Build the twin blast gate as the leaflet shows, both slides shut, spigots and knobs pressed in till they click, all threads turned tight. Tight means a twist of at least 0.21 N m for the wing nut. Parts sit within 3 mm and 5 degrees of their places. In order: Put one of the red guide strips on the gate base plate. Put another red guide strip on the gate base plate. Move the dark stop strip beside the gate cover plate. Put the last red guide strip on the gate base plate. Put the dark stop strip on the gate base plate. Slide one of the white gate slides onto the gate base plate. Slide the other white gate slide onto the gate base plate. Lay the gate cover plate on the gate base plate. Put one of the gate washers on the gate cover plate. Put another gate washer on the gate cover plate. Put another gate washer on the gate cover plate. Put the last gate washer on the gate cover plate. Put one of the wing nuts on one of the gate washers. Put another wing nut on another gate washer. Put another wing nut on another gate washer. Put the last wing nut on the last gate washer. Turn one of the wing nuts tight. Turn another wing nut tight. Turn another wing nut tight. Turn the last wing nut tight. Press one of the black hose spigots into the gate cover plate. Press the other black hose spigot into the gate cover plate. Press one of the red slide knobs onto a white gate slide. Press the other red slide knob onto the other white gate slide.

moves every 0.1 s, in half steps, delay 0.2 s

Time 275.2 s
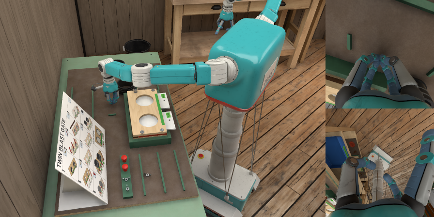C541 R602729699500600500576500435027t500480611i596500608m500521611r405500610e674669706 L438773571507599486406511531000t500506624i508500623m500493623r492500624e482698529

L502508498
L502506498i495500497
L502506500t500495497
L500498500t500492496i492500496m500509495r510500495
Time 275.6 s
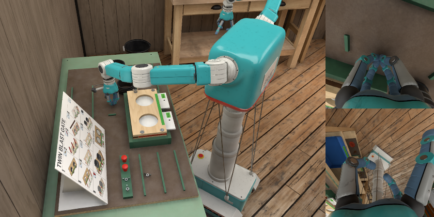C541 R602729699500600500576500435027t500480611i596500608m500521611r405500610e674669706 L438775571507599486406511531000t500506624i508500623m500493623r492500624e483699530

Lt500491495i489500494m500512494r512500493
Lt500490495r513500493
L502496498
hold
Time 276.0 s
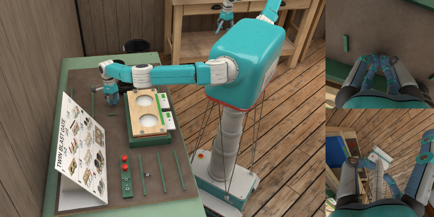C541 R602729699500600500576500435027t500480611i596500608m500521611r405500610e674669706 L438775571507599486406511531000t500506624i507500623m500494623r493500624e483699530

hold
Lm500511494
Lt500498497i496500497m500504496r506500496
L500498500t500509499i507500500m500492499r494500499
Lt500515499i514500500m500485499r486500499
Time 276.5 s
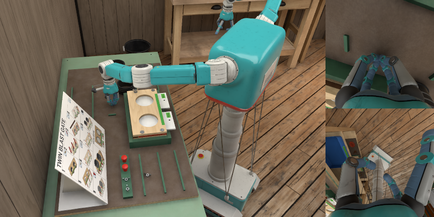C541 R602729699500600500576500435027t500480611i596500608m500521611r405500610e674669706 L438775571507599486406511531000t500506624i507500623m500494623r493500624e483699530

Lt500514500i513500501m500486501
Lm500490501
hold
Lt500503501
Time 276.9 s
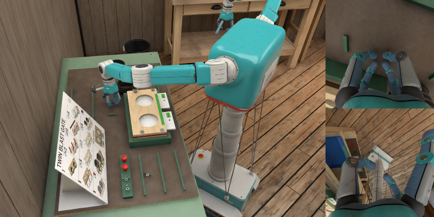C541 R602729699500600500576500435027t500480611i596500608m500521611r405500610e674669706 L438775571507599486406511531023t500518622i519500623m500482623r482500623e483699530

Li500500499
Li499500500
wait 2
L500482500
L500468500
L502460500
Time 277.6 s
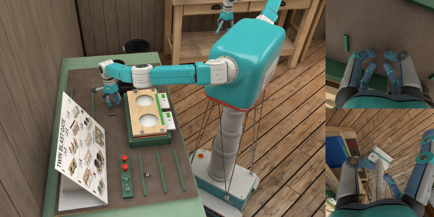C541 R602729699500600500576500435027t500480611i596500608m500521611r405500610e674669706 L438775571507599486406511531029t500521623i520500623m500479623r479500623e483699530

L502462498t500499500
L502466498
L502476500
L502488500
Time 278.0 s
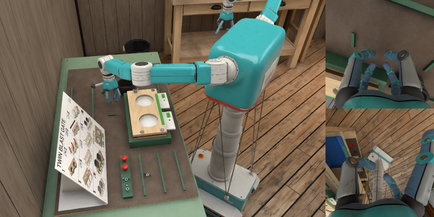C541 R602729699500600500576500435027t500480611i596500608m500521611r405500610e674669706 L438767571507599486406511531029t500522623i520500623m500479623r479500623e482695528

hold
hold
L500478500
L500456500
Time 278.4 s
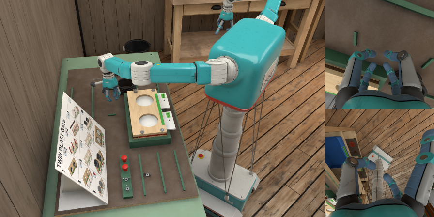C541 R602729699500600500576500435027t500480611i596500608m500521611r405500610e674669706 L438766571507599486406511531029t500521623i520500623m500479623r479500623e482694527

L500440500502500502500
L502438500504500502500
L500440498510500504500
L500452498514500506500
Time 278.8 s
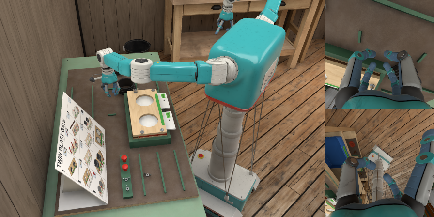C541 R602729699500600500576500435027t500480611i596500608m500521611r405500610e674669706 L438757571506599487406510531029t500521623i520500623m500479623r479500623e482690526

L500470498516500508500
L502484498514500506500
L502494498508500504500
hold
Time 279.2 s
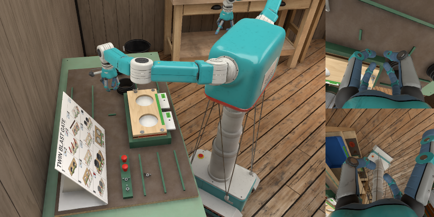C541 R602729699500600500576500435027t500480611i596500608m500521611r405500610e674669706 L437749571502600497405502532029t500521623i520500623m500479623r479500623e482684519

hold
hold
L506492478500502500500t500497499i496500499m500504499r503500499
L511488454500504500500t500488495i484500492m500516493r515500493
L515488430500504500500t500497499i495500499m500504499r504500499
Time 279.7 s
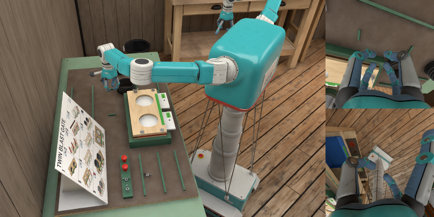C541 R602729699500600500576500435027t500480611i596500608m500521611r405500610e674669706 L438748571500600499405501532029t500521623i520500623m500479623r479500623e482684516

L521492416500506500500t500490495i485500492m500515492r515500493
L523494402500506500500t500504503i507500504m500494504r495500504
L524494394502506500500t500497499i497500499m500504499r504500499
L526494390500508498500t500506504i510500505m500491505r492500505
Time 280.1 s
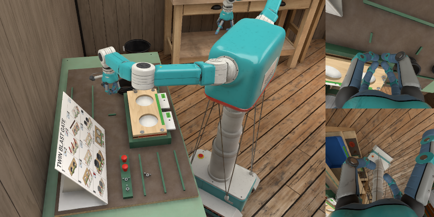C541 R602729699500600500576500435027t500480611i596500608m500521611r405500610e674669706 L441747558500600499406501535012t500514621i510500620m500488620r488500620e485681503

L526496392500508498500t500504502
L526498392500508500500
L526498392500508500500m500497501r497500501
L526500390500506500500
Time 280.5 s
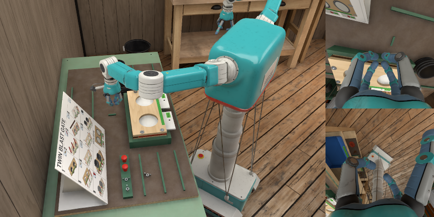C541 R602729699500600500576500435027t500480611i596500608m500521611r405500610e674669706 L446746535500600499408501540017t500516623i515500622m500485622r485500622e494677484

L526502392500506498500
L526502392500508498500
L524502392500508500500
L524504392500506500500
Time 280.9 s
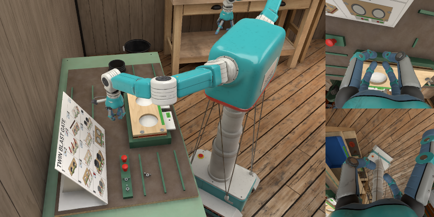C541 R602729699500600500576500435027t500480611i596500608m500521611r405500610e674669706 L452747512500600500411501545022t500518623i518500623m500482623r483500623e506672470

L524506394500506500500
L524508394498508500500
L524510392498508500500
L526514392500506500500
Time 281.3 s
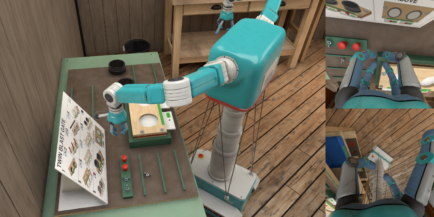C541 R602729699500600500576500436027t500480611i596500608m500521611r405500610e674669706 L457748489501600500413501550022t500518623i518500623m500482623r482500623e518667462

L526518394500506500500
L524522398500508500500
L521528406500506500500e510506492
L517534422500506500500
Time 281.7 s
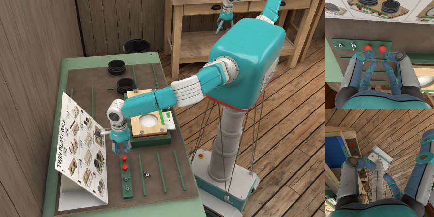C541 R602729699500600500576500436027t500480611i596500608m500521611r405500610e674669706 L462751467501600500416501554022t500518623i518500623m500482623r482500623e525663459

L515538438
L511540458498502500500
L506538476
L504530490
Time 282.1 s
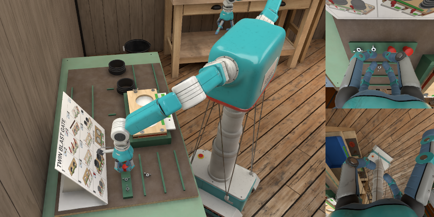C541 R602729699500600500576500435027t500480611i596500608m500521611r405500610e674669706 L466759450501600500418501558022t500518623i518500623m500482623r482500623e525665458

L502520496
hold
hold
hold
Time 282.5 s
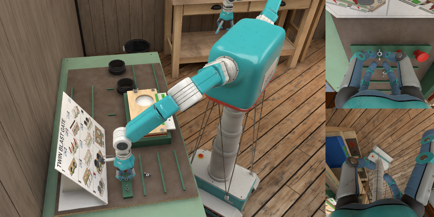C541 R602729699500600500576500435027t500480611i596500608m500521611r405500610e674669706 L467766446501600499418501558022t500518623i518500623m500482623r482500623e522667459

hold
L502504500500502500500
L502512500
L502516500
L502516500
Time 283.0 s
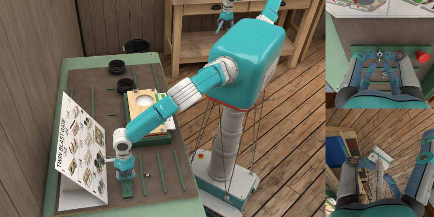C541 R602729699500600500576500435027t500480611i596500608m500521611r405500610e674669706 L467766446501600499419501558022t500518623i518500623m500482623r482500623e522668459

L502514500
L500512500
L500510500
L502506500
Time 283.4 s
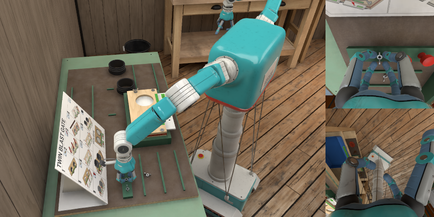C541 R602729699500600500576500435027t500480611i596500608m500521611r405500610e674669706 L468770446501600499419501559022t500518623i518500623m500482623r482500623e520669460

L502502500
hold
L500498500
hold
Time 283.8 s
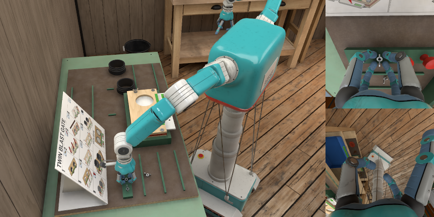C541 R602729699500600500576500435027t500480611i596500608m500521611r405500610e674669706 L468772446501600499419501558022t500518623i518500623m500482623r482500623e519670460

Lt500495500i495500500m500505500r505500500
Lt500494500r506500500
Lt500494500i494500500m500506500
Lt500494500i494500500m500506500r506500500
Lt500494500i494500500m500506500r506500500
Lt500498499i498500499m500502499r503500499
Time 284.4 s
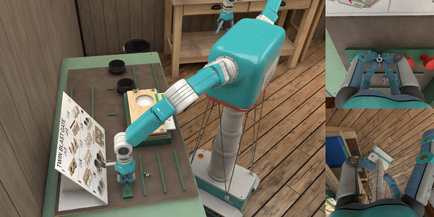C541 R602729699500600500576500435027t500480611i596500608m500521611r405500610e674669706 L468772446501600499419501559013t500513624i514500624m500486624r487500624e519670460

Lt500495497i493500496m500508496r507500496
Lt500492494i487500492m500513492r512500492
Lt500492495i488500493r511500493
hold
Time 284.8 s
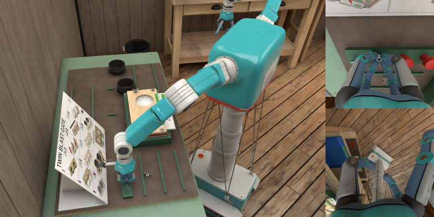C541 R602729699500600500576500435027t500480611i596500608m500521611r405500610e674669706 L468772446501600499419501559010t500511624i512500624m500487624r489500624e519670460

Lm500511494r509500495
Li489500494
hold
L500494500
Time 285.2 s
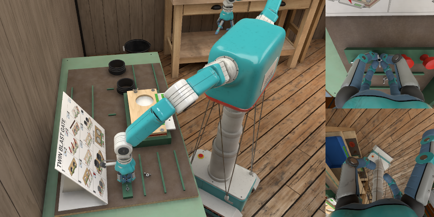C541 R602729699500600500576500435027t500480611i596500608m500521611r405500610e674669706 L468772446501600499419501559009t500510623i512500623m500489623r490500623e519670460

L500480500
L500462504500502500500
L504448524500508500500
L509442546500516500500
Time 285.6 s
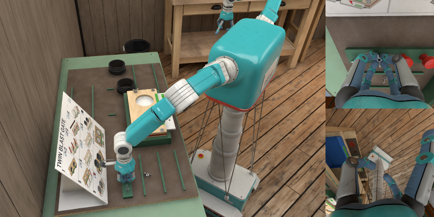C541 R602729699500600500576500435027t500480611i596500608m500521611r405500610e674669706 L467771446501600499419501559009t500510623i512500623m500488623r490500623e520669460

L515446574500526502500
L519458592500534500500
L520466604500538500500
L520474608500538500500
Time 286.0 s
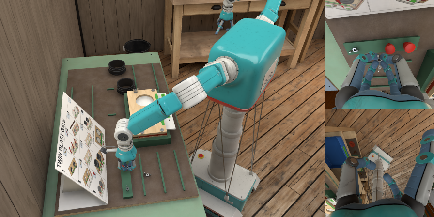C541 R602729699500600500576500435027t500480611i596500608m500521611r405500610e674669706 L469760456500600499426501567009t500510623i512500623m500488623r490500623e527663458

L522480610502540500500
L522484610502540500500e492508500
L522486610500540500500
L520488610500538500500
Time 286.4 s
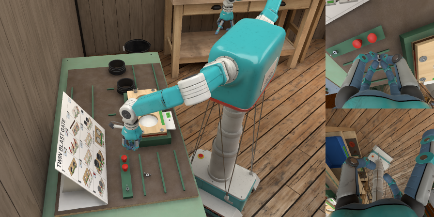C541 R602729699500600500576500435027t500480611i596500608m500521611r405500610e674669706 L473754479499600499448501586009t500510623i512500623m500489623r490500623e530660458

L522490608500538500500
L522492610502540500500
L522492610502540500500
L522494610500540500500
